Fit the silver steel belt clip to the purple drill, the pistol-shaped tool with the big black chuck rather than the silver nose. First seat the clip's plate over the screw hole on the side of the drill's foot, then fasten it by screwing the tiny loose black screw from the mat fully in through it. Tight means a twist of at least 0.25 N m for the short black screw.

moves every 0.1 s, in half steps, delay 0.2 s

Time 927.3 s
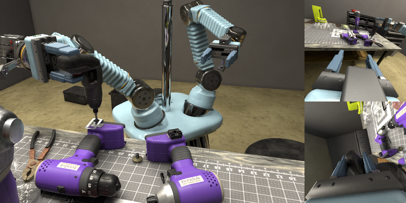C524 R460534373582502443500600504046e427551483 L546552448451516414413500550070e544525570

hold
hold
R501498502
hold
hold
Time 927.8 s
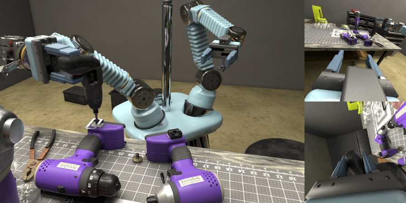C524 R460535373582502443500600504046e427551483 L546552448451516414413500550070e544525570

hold
hold
hold
hold
hold
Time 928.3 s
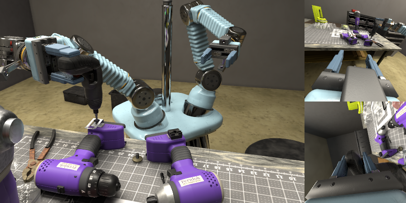C524 R460535373582502443501600504046e427551483 L546552448451516414413500549070e544525570

hold
hold
hold
hold
hold
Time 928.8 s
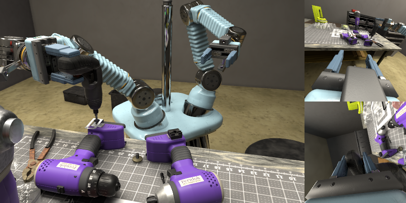C524 R460535373582502443501600504046e427551483 L546552448451516414413500550070e544525570

hold
hold
hold
hold
hold
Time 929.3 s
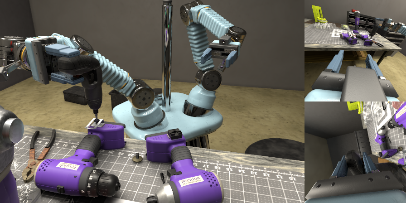C524 R460535373582502443501600504046e427551483 L546552448451516414413500550070e544525570

hold
hold
hold
hold
hold
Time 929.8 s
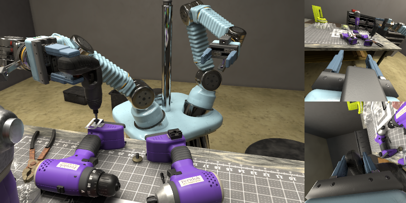C524 R460535373582502443501600504046e427551483 L546552448451516414413500550070e544525570

hold
hold
hold
hold
hold
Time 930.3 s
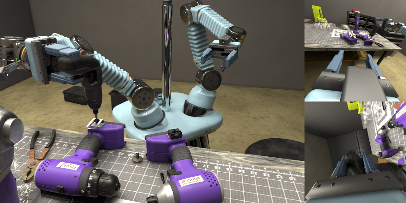C524 R460535373582502443501600504046e427551483 L546552448451516414413500550070e544525570

hold
hold
hold
hold
hold
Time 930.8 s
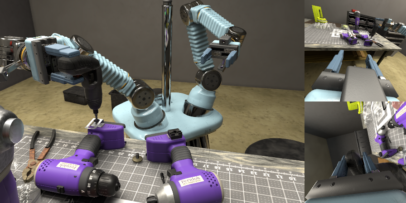C524 R460535373582502443501600504046e427551483 L546552448451516414413500550070e544525570

hold
hold
hold
hold
hold
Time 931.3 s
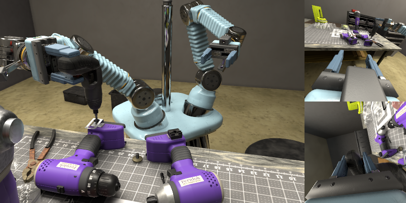C524 R460535373582502443501600504046e427551483 L546552448451516414413500550070e544525570

hold
hold
hold
hold
hold
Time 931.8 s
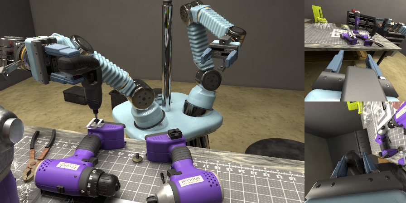C524 R460535373582502443501600504046e427551483 L546552448451516414413500550070e544525570

hold
hold
hold
hold
hold
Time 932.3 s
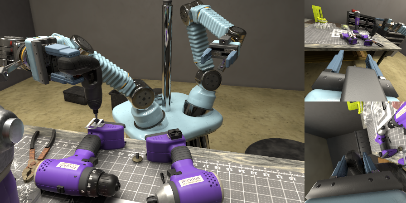C524 R460535373582502443501600504046e427551483 L546552448451516414413500550070e544525570

hold
hold
hold
hold
hold
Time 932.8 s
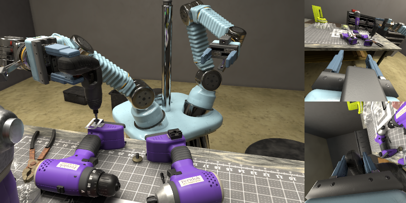C524 R460535373582502443501600504046e427551483 L546552448451516414413500550070e544525570

hold
hold
hold
hold
hold
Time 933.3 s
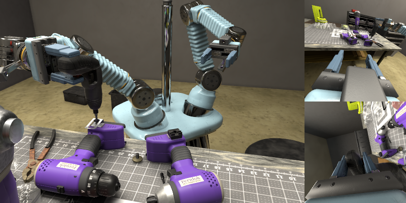C524 R460535373582502443501600504046e427551483 L546552448451516414413500550070e544525570

R499498504
hold
R501500504
hold
hold
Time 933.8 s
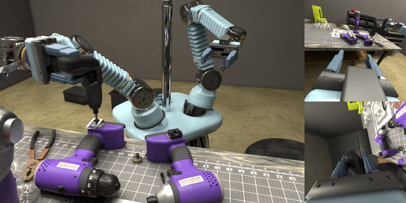C524 R460535373582501443501600504046e426551483 L546552448451516414413500550070e544525570

hold
R499500503
hold
hold
hold
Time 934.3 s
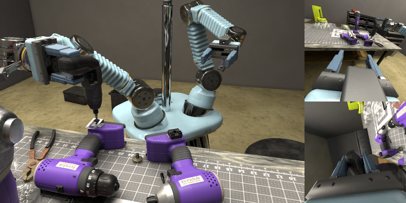C524 R460535373582501443501600503046e426551483 L546552448451516414413500549070e544525570

R501500504
hold
hold
R499502504
hold
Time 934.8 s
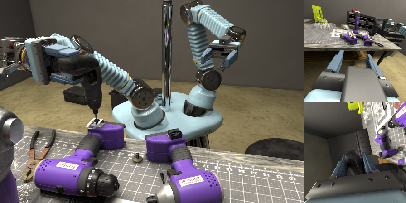C524 R460535373582501443501600503046e426551483 L546552448451516414413500550070e544525570

hold
hold
hold
hold
R501502504
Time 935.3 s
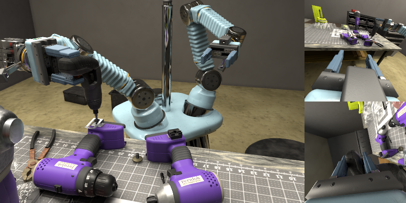C524 R460535373582500443502600503046e426551483 L546552448451516414413500549070e544525570

hold
hold
hold
R499502503
hold
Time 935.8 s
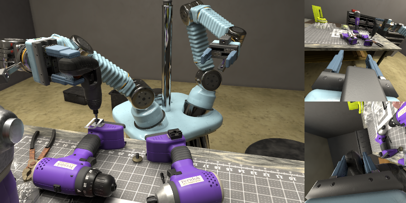C524 R460535373582500443502600503046e426551483 L546552448451516414413500550070e544525570

hold
R499502504
R499504504
hold
R499506503
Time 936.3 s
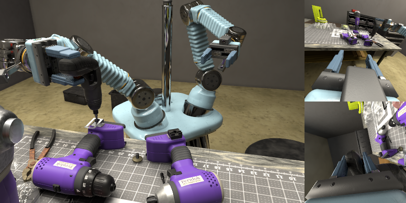C524 R460535373582500443502600503046e426551483 L546552448451516414413500550070e544525570

hold
hold
hold
hold
R498500505
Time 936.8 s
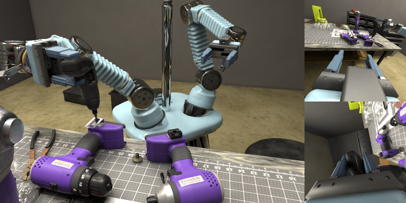C524 R460536373582499443503600503046e426552483 L546552448451516414413500549070e544525570

R498496505
hold
R498494505
hold
hold
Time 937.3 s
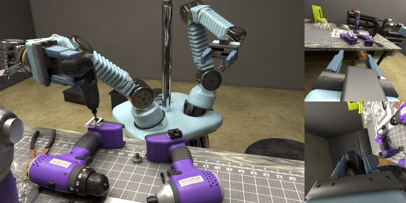C524 R460536373582501443502600503046e426551484 L546552448451516414413500550070e544525570

hold
hold
hold
hold
hold
